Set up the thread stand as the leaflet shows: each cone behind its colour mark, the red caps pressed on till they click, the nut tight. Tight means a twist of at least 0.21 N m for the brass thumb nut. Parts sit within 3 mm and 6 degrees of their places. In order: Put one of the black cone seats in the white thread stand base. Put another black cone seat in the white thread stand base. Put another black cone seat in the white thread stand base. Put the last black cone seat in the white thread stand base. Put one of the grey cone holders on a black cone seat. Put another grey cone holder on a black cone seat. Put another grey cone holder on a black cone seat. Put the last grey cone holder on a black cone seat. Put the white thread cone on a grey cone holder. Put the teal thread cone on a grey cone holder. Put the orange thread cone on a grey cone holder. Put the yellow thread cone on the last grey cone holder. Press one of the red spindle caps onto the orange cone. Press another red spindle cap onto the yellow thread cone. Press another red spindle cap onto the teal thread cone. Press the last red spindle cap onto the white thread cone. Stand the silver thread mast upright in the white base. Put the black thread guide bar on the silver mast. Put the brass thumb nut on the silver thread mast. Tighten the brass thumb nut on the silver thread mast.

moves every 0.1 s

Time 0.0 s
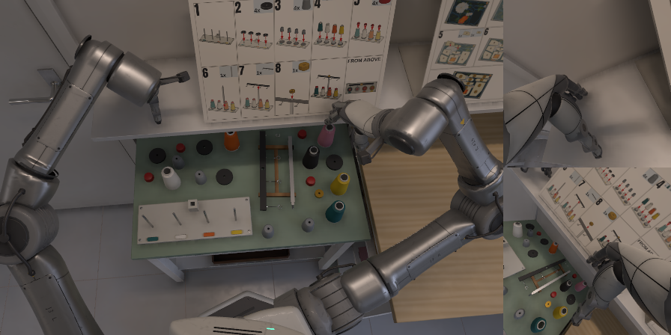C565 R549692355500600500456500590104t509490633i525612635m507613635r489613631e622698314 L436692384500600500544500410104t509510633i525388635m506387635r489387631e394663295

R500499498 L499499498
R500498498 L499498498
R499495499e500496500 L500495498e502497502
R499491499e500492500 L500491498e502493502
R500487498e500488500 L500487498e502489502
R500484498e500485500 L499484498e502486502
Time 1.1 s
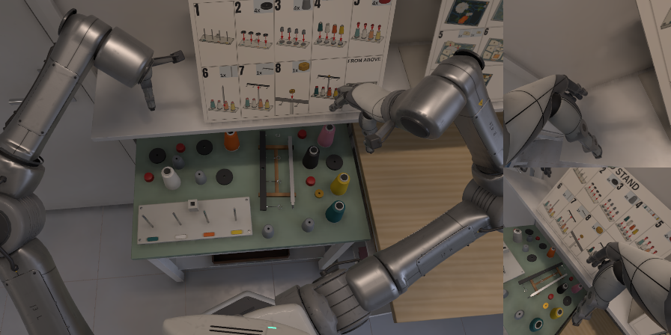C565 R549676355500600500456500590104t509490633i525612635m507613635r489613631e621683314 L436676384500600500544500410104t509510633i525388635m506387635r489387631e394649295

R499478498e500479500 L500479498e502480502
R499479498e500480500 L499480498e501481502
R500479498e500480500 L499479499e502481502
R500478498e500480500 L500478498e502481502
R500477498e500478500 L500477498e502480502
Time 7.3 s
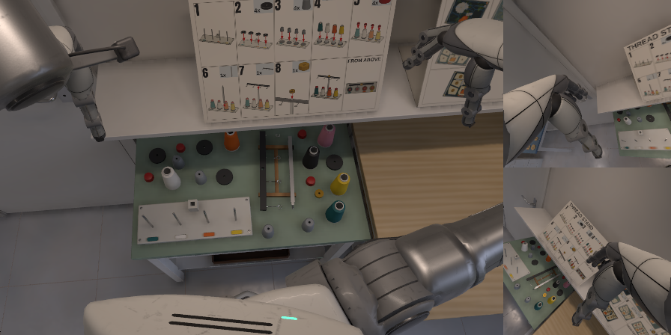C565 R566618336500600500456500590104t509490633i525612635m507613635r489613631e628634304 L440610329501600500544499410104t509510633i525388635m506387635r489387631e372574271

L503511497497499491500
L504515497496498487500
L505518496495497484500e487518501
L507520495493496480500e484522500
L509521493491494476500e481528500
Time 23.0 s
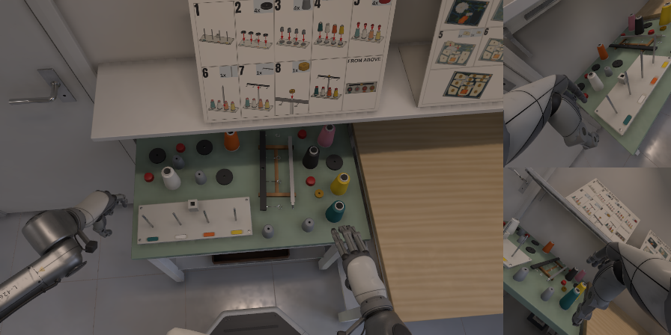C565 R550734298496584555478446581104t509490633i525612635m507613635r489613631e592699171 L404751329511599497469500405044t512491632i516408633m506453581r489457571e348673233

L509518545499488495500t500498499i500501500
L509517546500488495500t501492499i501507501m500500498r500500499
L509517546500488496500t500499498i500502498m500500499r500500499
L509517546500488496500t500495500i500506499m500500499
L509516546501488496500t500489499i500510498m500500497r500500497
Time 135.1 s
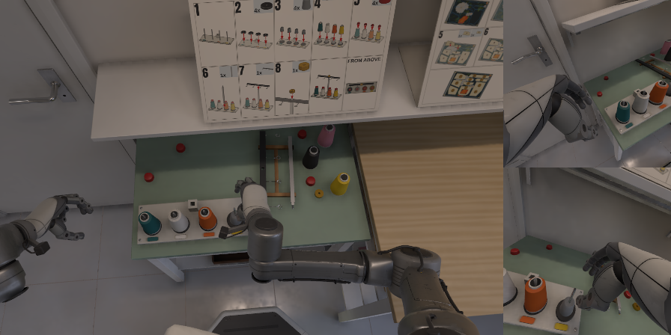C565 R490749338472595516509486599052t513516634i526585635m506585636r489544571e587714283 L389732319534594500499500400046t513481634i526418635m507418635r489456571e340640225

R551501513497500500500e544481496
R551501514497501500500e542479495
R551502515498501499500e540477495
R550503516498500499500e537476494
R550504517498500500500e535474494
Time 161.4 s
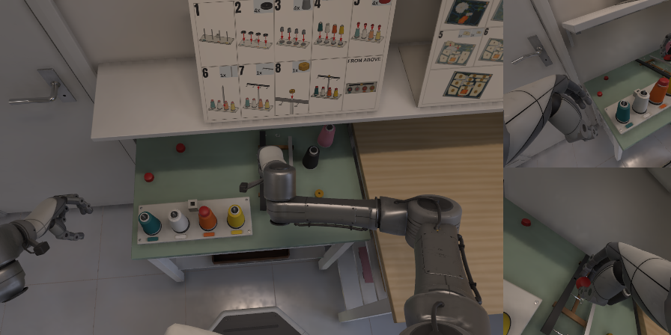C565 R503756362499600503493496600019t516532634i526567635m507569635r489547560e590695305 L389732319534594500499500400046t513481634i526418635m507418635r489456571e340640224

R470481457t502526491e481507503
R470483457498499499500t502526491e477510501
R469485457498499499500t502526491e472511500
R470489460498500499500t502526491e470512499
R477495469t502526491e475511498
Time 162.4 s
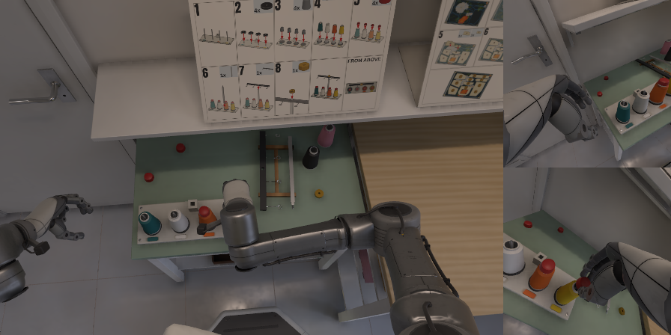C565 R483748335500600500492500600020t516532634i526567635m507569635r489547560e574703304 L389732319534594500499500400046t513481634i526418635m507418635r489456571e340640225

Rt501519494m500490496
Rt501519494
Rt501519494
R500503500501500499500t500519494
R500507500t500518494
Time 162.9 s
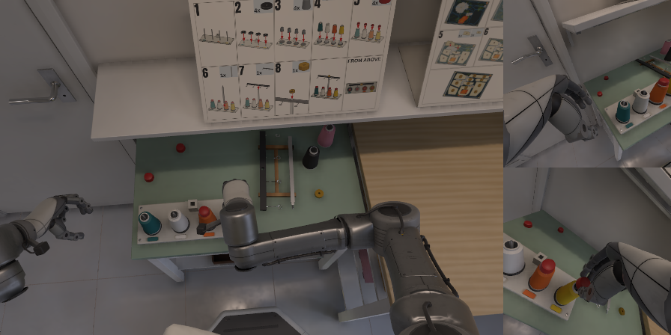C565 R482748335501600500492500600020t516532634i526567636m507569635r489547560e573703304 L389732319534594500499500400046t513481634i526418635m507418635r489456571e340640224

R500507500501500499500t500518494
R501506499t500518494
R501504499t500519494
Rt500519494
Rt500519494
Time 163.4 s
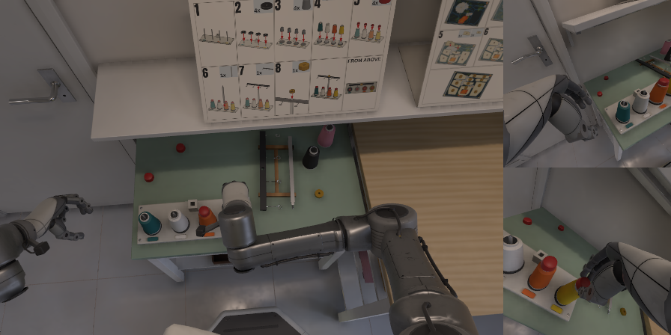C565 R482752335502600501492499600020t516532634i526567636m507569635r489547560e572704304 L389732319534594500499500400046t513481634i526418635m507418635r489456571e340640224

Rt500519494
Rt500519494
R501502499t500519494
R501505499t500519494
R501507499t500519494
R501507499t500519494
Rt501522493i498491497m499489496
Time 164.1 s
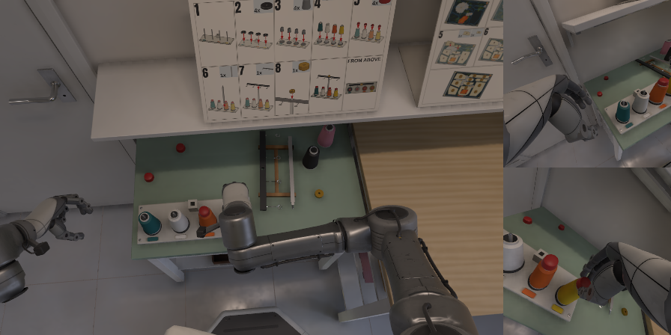C565 R482754335502600502492498600020t515532634i526567635m507569635r489547560e572704303 L389732319534594500499500400046t513481634i526418635m507418635r489456571e340640225

Rt501525491i498490496m499487495
R501503499t501527490i498488495m499486494
R501500499t501527490i498489496
R502497499t501527490e500497503
R501495499t501527490
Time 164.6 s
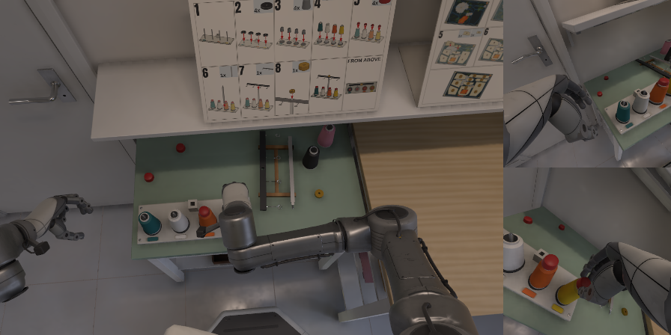C565 R482753335502600501492499600019t516532634i525567635m506569635r489547560e573704303 L389733319534594500499500400046t513481634i526418635m507418635r489456571e340640225

Rt501526490
Rt501526491
Rt501526491
Rt500526491
Rt500519494i499491497m501489496
R501498500t500507498i500497499m500496499
R501499500t500499500i500501500m500501500
hold
Ri499501500m500501500
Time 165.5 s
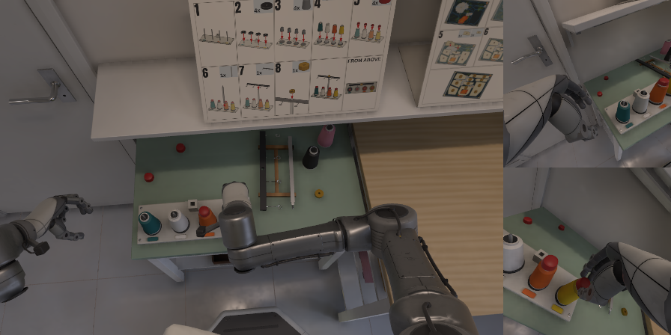C565 R482753335502600501492499600023t515530634i526568635m506570635r489547560e572704304 L389732319534594500499500400046t513481634i526418635m507418635r489456571e340640224

Rt500500499i500501500m500501500
Rt500498499i500503500m500503500
Rt499496500i500506500m500505500r500499503
Rr500499505
R501499498i500504500m501502500r500499506 L502499500t500498500i500502500m500502500
R501493498r500499506 L504502505500501501500t501495500i500505500m500505500
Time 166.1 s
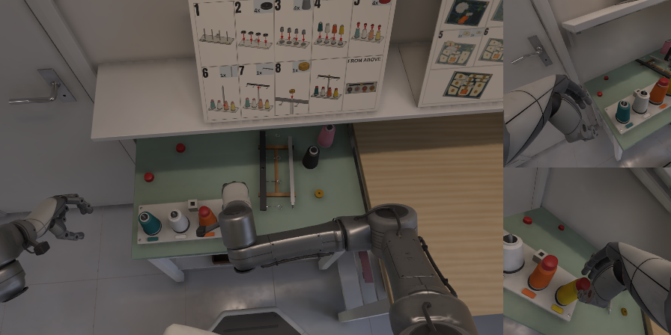C565 R482753335502600501492499600032t515526634i525574635m506575635r489546565e572704304 L389732319534594500499500400046t513481634i526419635m507419635r489456571e340641225

R503486499500500501500r500499505 L507507512500502503500i500502500m500502500r500500499
R510485499500497503500r500498504 L512515522501503505500t500499500i500501500m500501500r500501500
R519488497499493506500 L515523530501504507500t500499500i500501500m500501500
R531489495498490508500e550485496 L517527535501505508500t500493499i499505499m500504499r500500499
R541490494498489509500t500501500e563479490 L518528537502506508500t500499500i500501500m500501500r500499500
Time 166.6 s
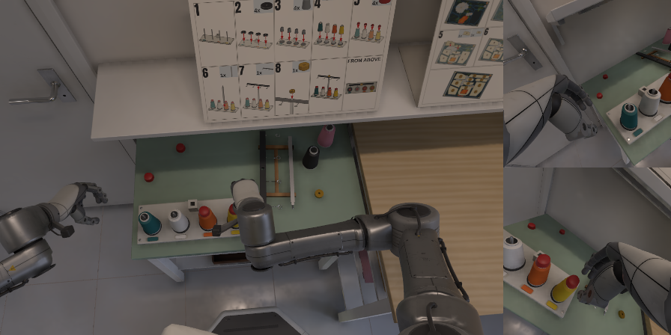C565 R489746334494600500483499599033t514526634i525575635m507575635r489543571e586700303 L394743332525597498492500400036t514475634i526423635m507423635r489457571e343656237

R546492493497487510500e568474482 L518528537502505507500
R548494492497487510500e568469477 L518527538501505507500r500500501
R548496493497487510500 L517527539501505507500t500501500
R548498495496486509500 L517526539501504506500
R546500496495486508500 L518526539501504506500
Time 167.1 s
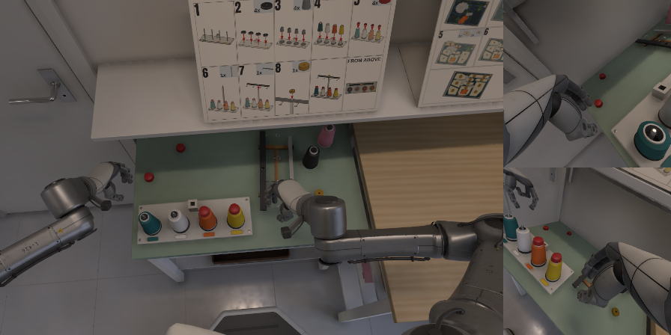C565 R514743330479597492460499591032t515526634i525575635m507575635r489543571e621683290 L404759354513599497482500402037t514476634i526423635m507423635r489456572e353673259

R543501497495487507500 L518527539502504506500
R533503499496489506500 L516528535502504506500e531523536
R521504500497491505500 L513528529502503506500e530520531
R510503500498495503500 L508524519502503506500
L504519508502503505500
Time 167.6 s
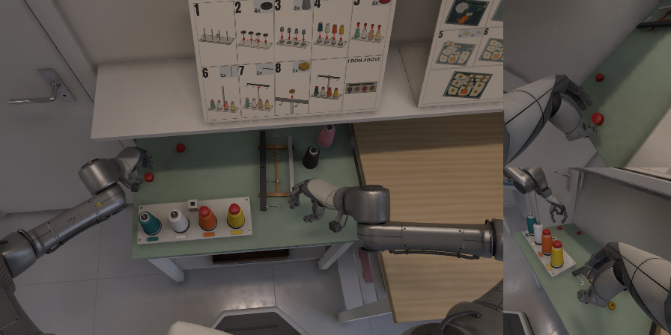C565 R528745330472594481444500583032t515526634i525575635m507575635r489543571e633668284 L411774371503600498474499403037t514476634i526423635m507423635r489456572e368684276

L501510501
L500503499501500501500
L499499499
hold
hold
hold
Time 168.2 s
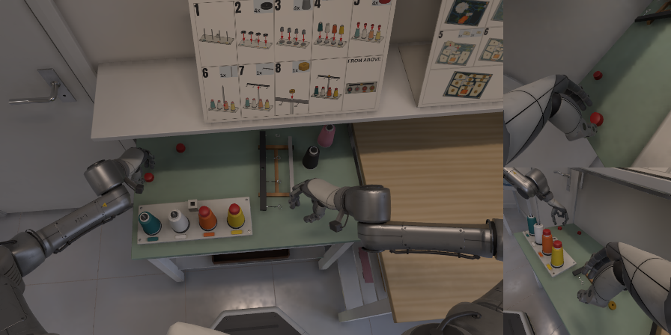C565 R528745330472594481444500583032t515526634i525575635m507575635r489543571e633667285 L412777372500600500473500404037t514476634i526423635m507423635r489456572e370686277

hold
hold
R499499499
hold
R500499499
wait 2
L500506499
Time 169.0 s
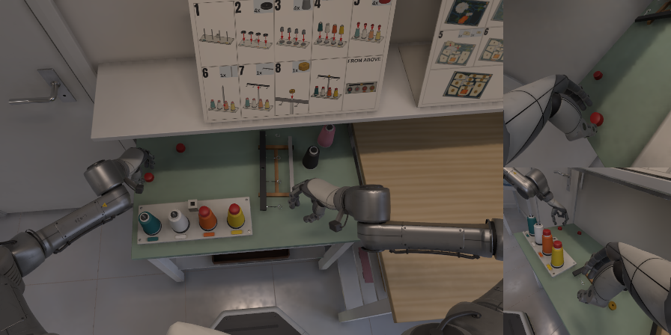C565 R528745330472594481444500583032t515526634i525575635m507575635r489543571e633668285 L411777372500600500473500404037t514476634i526423635m507423635r489456572e370686277

L500513499t500498500i500502500m500502500
L501515499t501495500i500505500m500505500
L501512499t501492500i500509500m500508500
L500507499t502490500i500510500m500510500
L500502499501500500500t501495500i500503500m500504500
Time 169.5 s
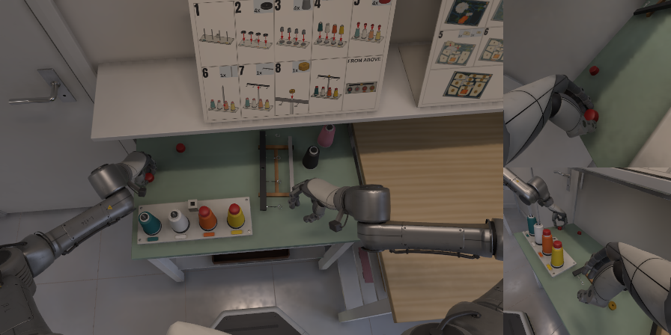C565 R528745330472594481444500583032t515526634i525575635m507575635r489543571e633668285 L412783372500600499473500404022t515469634i526431636m507430636r489456572e374690277

Lt500493498i499503499m500503499r500500499
Lt502482494i498507497m500507496r500500497
Lt503473490i498513495m499512494
Lt502475490r500500497
Lt502474491i498514496m499514494r500500497
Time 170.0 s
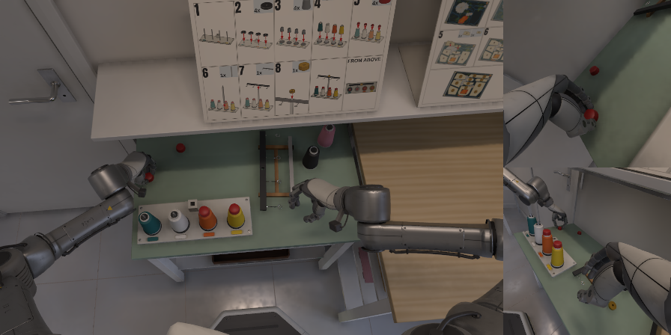C565 R528745330472594481444500583032t515526634i525575635m507575635r489543571e633668285 L412783372500600500473500404019t516466633i526432635m506430635r489456568e374691276

Lt502475491r500500497
L500498499t502475491r500500497
L500491497t502474490r500500497
L500483493t502474490r500499497
L501474484t502475490r500499497
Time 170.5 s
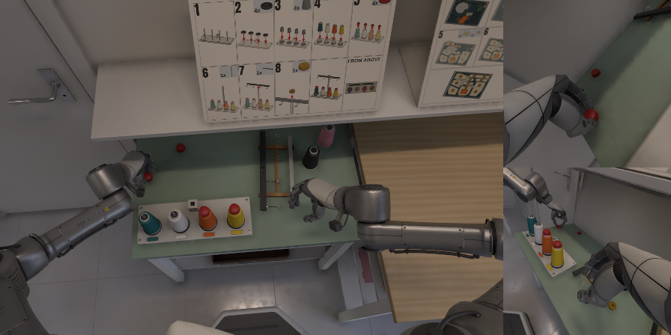C565 R528745330472594481444500583032t515526634i525575635m507575635r489543571e633668285 L412780371500600500473500404019t516466633i526432635m506431635r489456563e371689275

L502468474500501500500t502475490
L503465468t501475491r500499498
L504465465t501475491
L505464465t501475491r500499499e477477481
L506465464t501475491r499499499
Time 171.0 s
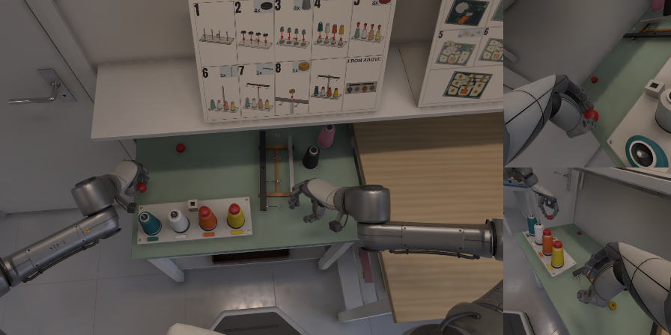C565 R528745329472594481444500583032t515526634i525575635m507575635r489543571e633668285 L413760353500600501473501404019t516466633i526432635m506431635r489454561e358680262

L508468462t501475491
L510470461t501475491
L511476461t501475491
L512483463499500500500t501475491
L510493472t501475491
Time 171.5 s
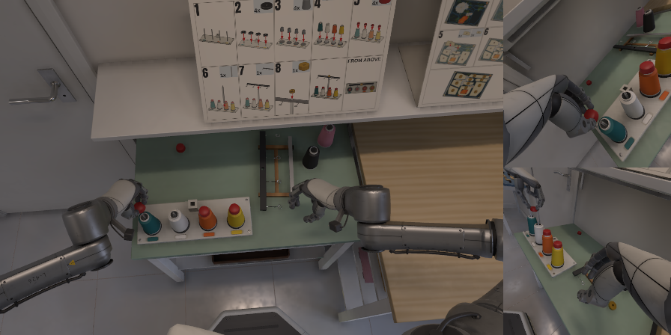C565 R528745329472594481444500583032t515526634i525575635m507575635r489543571e633668285 L418747333500600501473501404019t516466633i526432635m506431635r488454560e350672250

L506502482t500475491
L504503491t500475491
Lt500475491
Lt500475491
Lt500475491
Lt500475491
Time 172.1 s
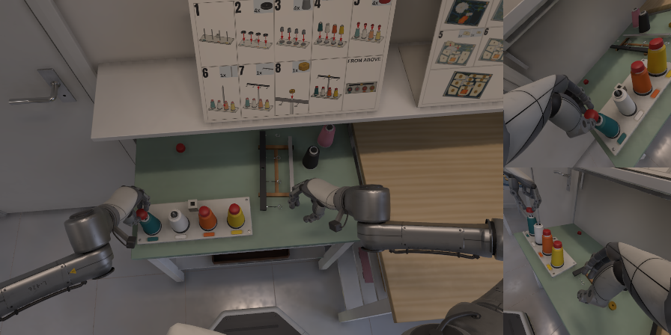C565 R528745330472594481444500583032t515526634i525575635m507575635r489543571e633668285 L420748330500600500473500404019t516466633i526432635m506431635r488454560e350673248

Lt500475491
L500500499t500475491
L500504499t499475491i498514495
L500508499t499475491
L500509499t499475491
L500507499t499475491
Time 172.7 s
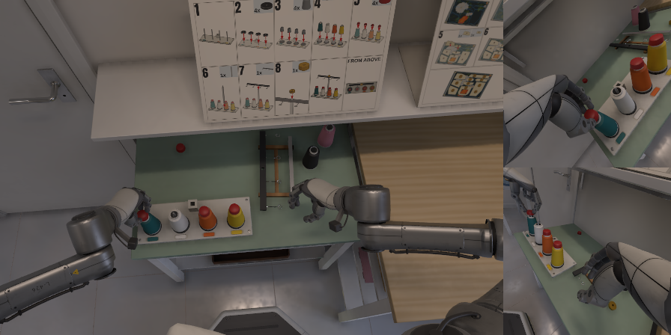C565 R528745330472594481444500583032t515526634i525575635m507575635r489543571e633668285 L420751330500600500473500404018t516466633i526432635m506431635r488454560e351675247

L500504499t499475491
Lt499475491
Lt499475491
Lt499475491
L500500499t499475491
L500503499t499475491e501500503
L500505499t499475491
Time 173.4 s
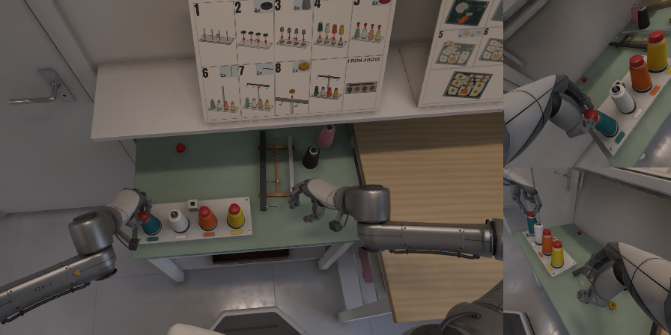C565 R528745330472594481444500583032t515526634i525575635m507575635r489543571e633668285 L420753330500600500473500404019t516467634i526432635m506431635r488454560e351676247

L500506499t498475491
L500508498t498475491
Lt498475491
Lt498474491i498513496m501513495
L500504498t498474491
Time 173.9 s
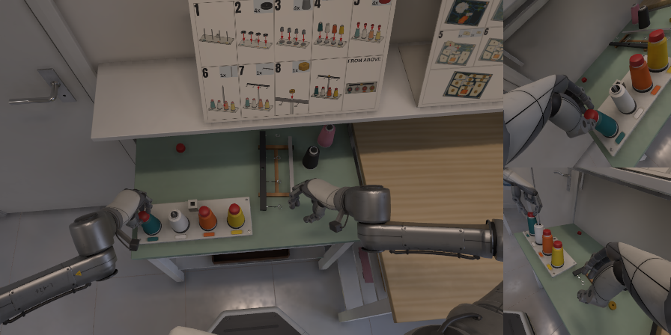C565 R528745329472594481444500583032t515526634i525575635m507575635r489543571e633668285 L420754330500600501473501404019t516467634i526433635m506431635r488454560e351677247

L500501498t498474490
L500499498t498474491
L500497498t498474490
L501497498t498475490
Lt498475491i497513495
Lt498475491
Lt498476491
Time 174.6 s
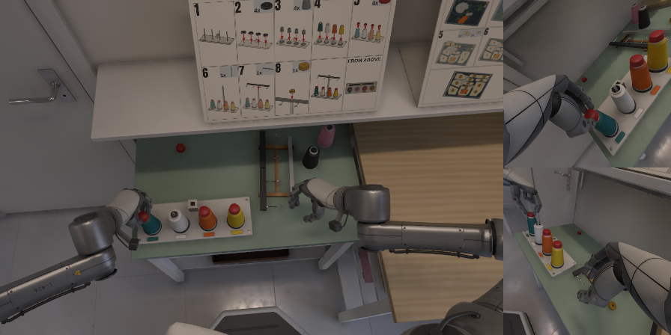C565 R528745330472594481444500583032t515526634i525575635m507575635r489543571e633668285 L419753330500600500473500404018t516466633i526432635m507430636r488454560e351676247

Lt498476491
L501497499t498476491
Lt498476491
Lt498476491
L500497499t498476491
Lt498476491
Lt497478492i498512496
L500500498t501482494m499512495
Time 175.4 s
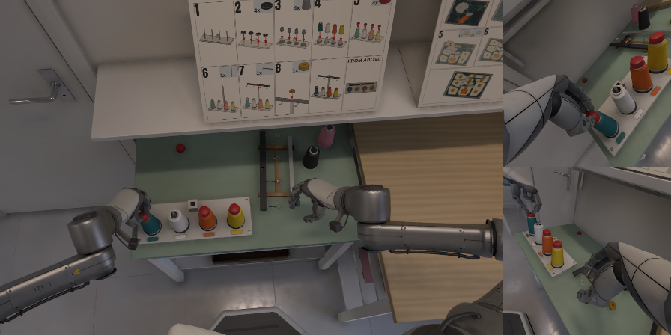C565 R528745329472594481444500583032t515526634i525575635m507575635r489543571e633668285 L420752330500600500473500404010t517461632i525436634m507432635r488454560e351675247

L500496498t501481493r500500501
L500492498t501480492i498510497m499513494
L501489499t501480492m499514494
L500490498t500488495i499508498m499510496
Lt500489496i499509497
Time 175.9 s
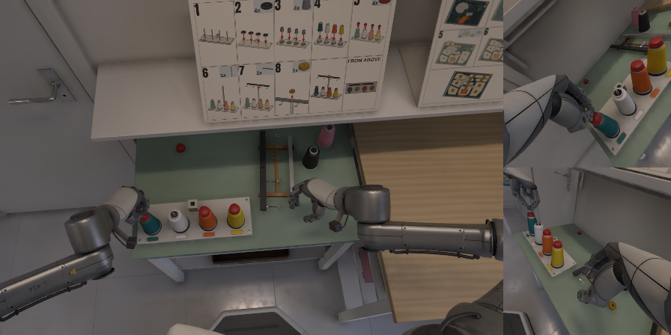C565 R528745329472594481444500583032t515526634i525575635m507575635r489543571e633668285 L419748330500600500473500404000t519449629i525440634m506444631r488454561e350673248

L500498499t497514506i501496502m500493505r501503511
Lt498511504i500497501m500493504
Lt498511504i500498501r501502507
Lm500499501r500500502
hold
Lt499504500i500497500m500497500
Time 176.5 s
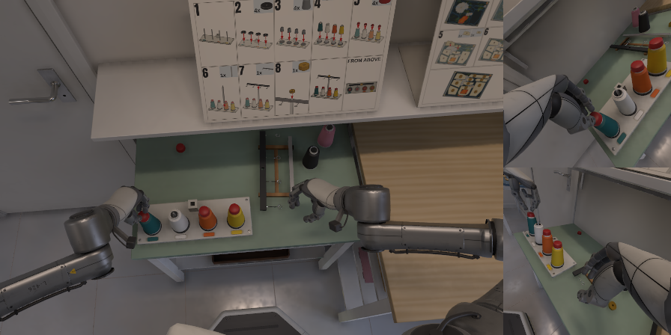C565 R528745330472594481444500583032t515526634i525575635m507575635r489543571e633668285 L420748330500600500473500404008t517462634i525438635m506437635r489457571e350673248

Lt499507500i500493500m500493500
Lt498509500i500490500m500490500
Lt498510500i500489500m500489500
Lt499508500i500492500m500492500
hold
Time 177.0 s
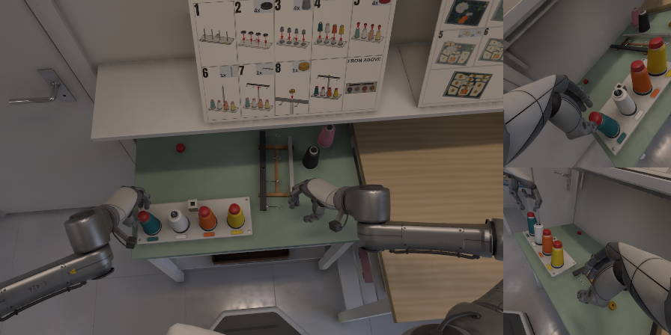C565 R528745330472594481444500583032t515526634i525575635m507575635r489543571e633668285 L419748330500600500473500404033t515473634i525425635m506425635r489457571e350673248

hold
hold
hold
hold
L500505499
L500511500t500498500m500501500
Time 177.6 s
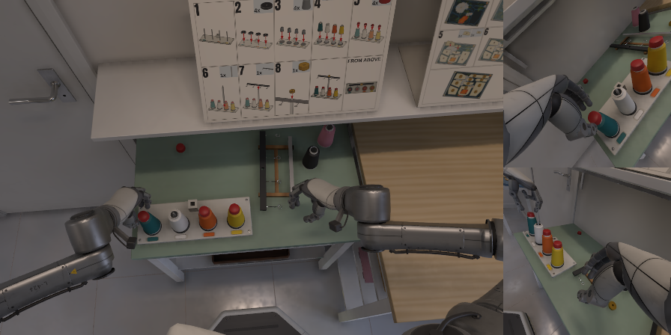C565 R528745330472594481444500583032t515526634i525575635m507575635r489543571e633668285 L419750330500600500473500404036t514476634i525423635m506423635r489457571e350674247

L500513500t501494500i500504500m500505500
L499511500t501491500i500507500m500508500
L500506499t502490500i500510500m500510500
Lt501491500i500511500
Lt500496499i500500499m500502499
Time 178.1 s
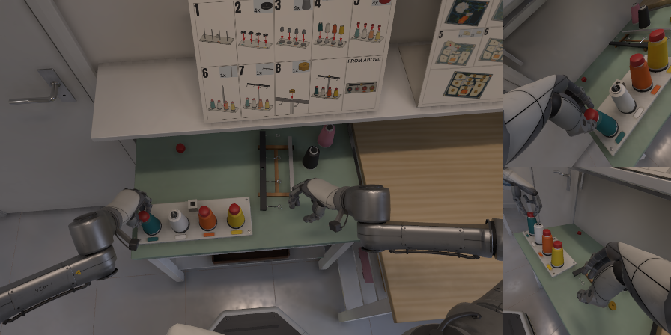C565 R528745330472594481444500583032t515526634i525575635m507575635r489543571e633668285 L419754330500600500473500404022t515469635i526431636m506431636r489457571e351677247

Lt501485495i499504498m500506497r500500498
Lt503475490i498509496m500511494r500500497
Lt503473489i498512496m500513494r500500497
Lt503473490i498513496m500515494r500500497
Lt503474490r500500497
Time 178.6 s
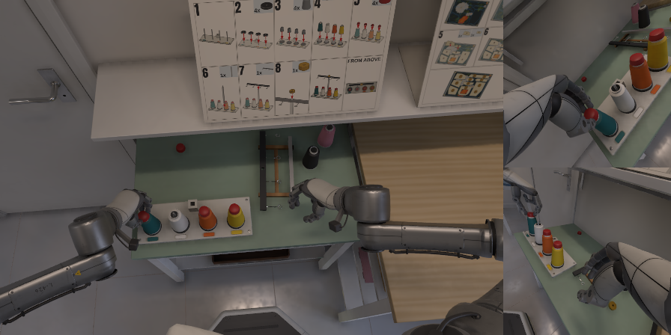C565 R528745330472594481444500583032t515526634i525575635m507575635r489543571e633668285 L419754330500600500473500404020t516467634i526430635m507430635r489457567e351677247

Lt503474490r500500497
L501504499t503473490r500500497
L501507499t503473490r500499497
L500507499t503472490r500499497
Lt503472490
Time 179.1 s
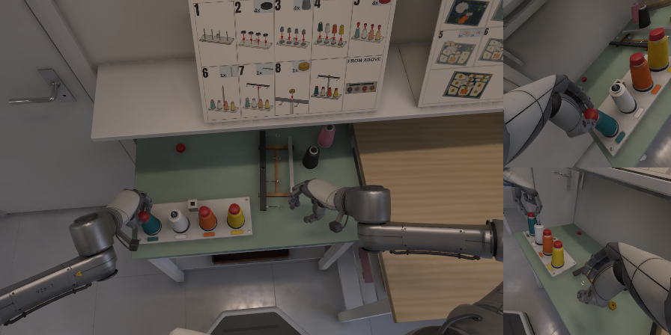C565 R528745329472594481444500583032t515526634i525575635m507575635r489543571e633668285 L419754330500600501473501404020t516467634i526431635m507431635r489456562e352677247

L500504499t503472490r500499498
L500501499t503472490
L500498499t503472490r500499499
L500496499t503472490r500498499
L501496499t503473490
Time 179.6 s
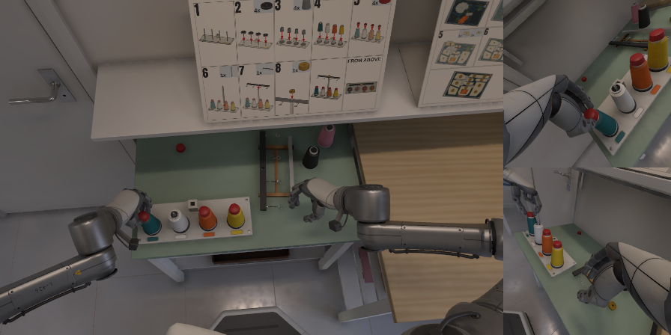C565 R528745330472594481444500583032t515526634i525575635m507575635r489543571e633668285 L419754330500600500473500404020t516467634i526431635m507430636r489454560e351677247

Lt503473490m499515493
Lt503473490
Lt503473490
Lt502479493i498509497m499512495
L500498499t501493498i499503499m500504498
L500499499t500501500i500499500m500499500
hold
Lm500499500
L500500499t500500499i500499500m500499500
Lt500502500i500497500m500497500
Lt499505500i500495500m500495500r500501503
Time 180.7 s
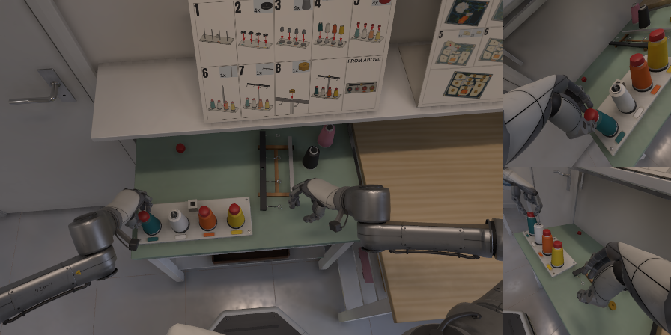C565 R528745330472594481444500583032t515526634i525575635m507575635r489543571e633668285 L419754330500600500473500404027t515470634i526427635m507427636r489453560e351677247

Lm500497500r500503506
Li500498500r500503507
Lt500501500r500502507
L500499499i500501500r500501505
hold
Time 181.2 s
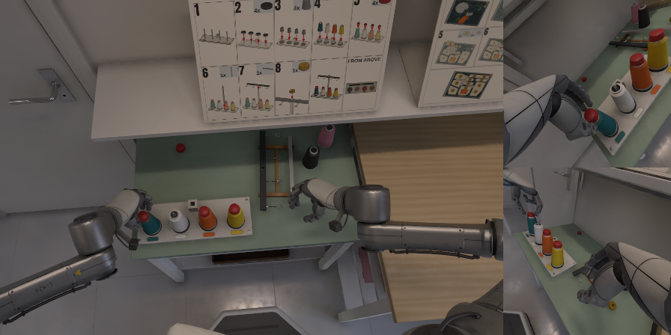C565 R528745330472594481444500583032t515526634i525575635m507575635r489543571e633668285 L419754330500600500473500404033t515474634i526425635m507425636r489457570e351677247

hold
L500489499t500502500i500498500m500498499r500500501
L500480501
L501479509500501500500m500498500
L502484520500502500500
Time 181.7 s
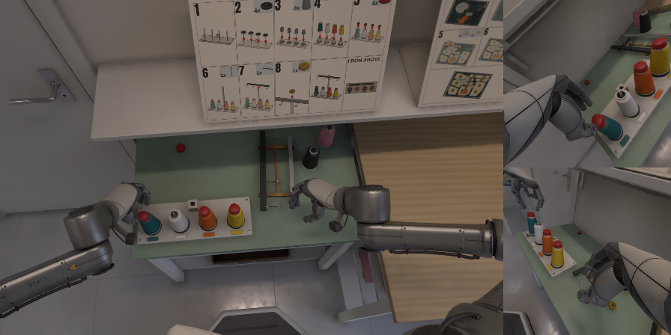C565 R528745329472594481444500583032t515526634i525575635m507575635r489543571e633668285 L419747333500600500472500404037t514476634i526423635m507423635r489457571e350673249

L504497532499503499500
L505511542499504499500e513505536
L506520546501504499500e518511537
L507524545501503499500
L508527543502503499500
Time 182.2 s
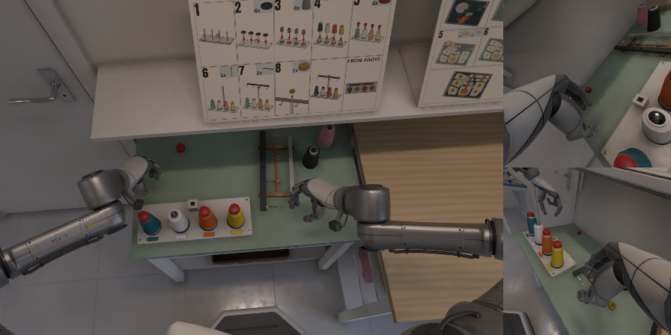C565 R528745330472594481444500583032t515526634i525575635m507575635r489543571e633668285 L423756356502600499466500406037t514476634i526423635m507422635r489457571e358676266

L509527541502503499500
L510528541502502499500
L512527543502502499500
L513524544502502500500
L514520545501502501500
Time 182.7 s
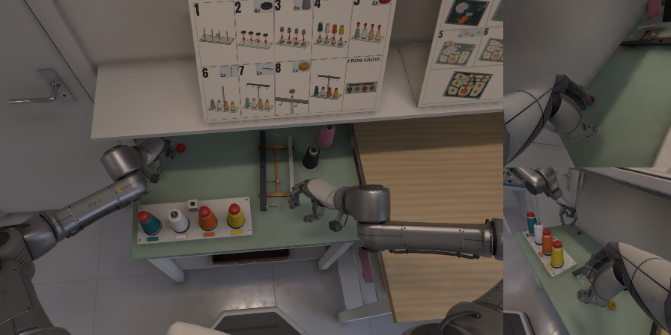C565 R528745330472594481444500583032t515526634i525575635m507575635r489543571e633668285 L429771380503600500461502408037t514476634i526423635m507422635r489457571e375684285

L515516545500502502500
L515513543500502502500
L511509533501502502500
L507506522501502502500
L503503510
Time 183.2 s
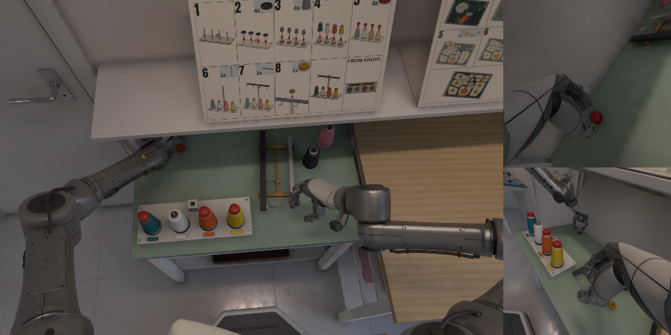C565 R528745330472594481444500583032t515526634i525575635m507575635r489543571e633668285 L435777398501600499457500410037t514476634i526423635m507422635r489457571e396682303

L501500503501501501500
hold
hold
hold
L500506498
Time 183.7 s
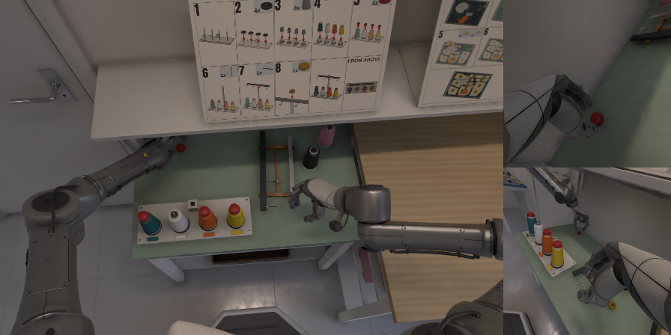C565 R528745330472594481444500583032t515526634i525575635m507575635r489543571e633668285 L435777399500600500456500410037t514476634i526423635m507422635r489457571e398682304

L500512498t500498500i500501500m500502500e514503505
L500514499t501495500i500504500m500506500
L499512499t501492500i500508500m500509500
L499507498t502490500i500510500m500510499
Lt502490500i500510500m500506499
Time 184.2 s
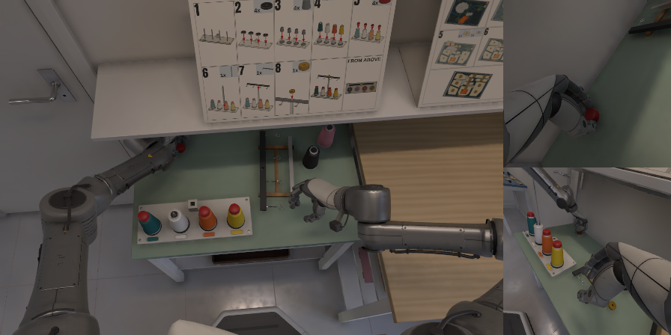C565 R528745330472594481444500583032t515526634i525575635m507575635r489543571e633668285 L435784399500600500456500410022t515469635i526430636m507432635r489457571e404684306

Lt500501500i499500500m500501500
Lt501490497i499504498m500504498r500500499
Lt502480493i498509496m499509496r500500497
Lt503472489i498514495m499513494
Lt502476492i498512497m499511496r500500497
